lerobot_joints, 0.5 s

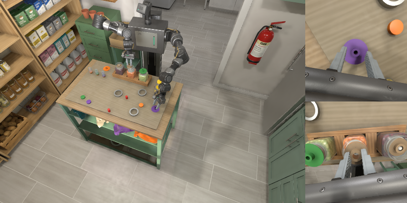R joints 130 13 -104 124 -67 22 21, 421 -87 196, 14 0 -99, 0 -100 0, 24. L joints 103 22 -122 58 -49 27 -90, 735 234 69, 25 -28 -93, -73 -68 0, 42. Torso joints 685. Base. Camera 1609 432 1341, -58 -15 -80, -24 97 -1
{"right_j1.pos": 129.9, "right_j2.pos": 13.4, "right_j3.pos": -104.3, "right_j4.pos": 124.1, "right_j5.pos": -67.0, "right_j6.pos": 22.0, "right_j7.pos": 21.0, "right_grip.pos": 22, "left_j1.pos": 103.0, "left_j2.pos": 21.7, "left_j3.pos": -121.6, "left_j4.pos": 58.0, "left_j5.pos": -49.0, "left_j6.pos": 26.5, "left_j7.pos": -90.2, "left_grip.pos": 38, "t1.pos": 684.6, "forward.pos": 0.0, "left.pos": 0.0, "turn_left.pos": 0.0}

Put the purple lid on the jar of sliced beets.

{"right_j1.pos": 129.6, "right_j2.pos": 13.2, "right_j3.pos": -104.3, "right_j4.pos": 124.6, "right_j5.pos": -66.9, "right_j6.pos": 21.5, "right_j7.pos": 21.6, "right_grip.pos": 19, "left_j1.pos": 102.3, "left_j2.pos": 21.6, "left_j3.pos": -121.6, "left_j4.pos": 58.0, "left_j5.pos": -48.4, "left_j6.pos": 25.9, "left_j7.pos": -90.3, "left_grip.pos": 38, "t1.pos": 684.5, "forward.pos": 0.0, "left.pos": 0.0, "turn_left.pos": 0.0}
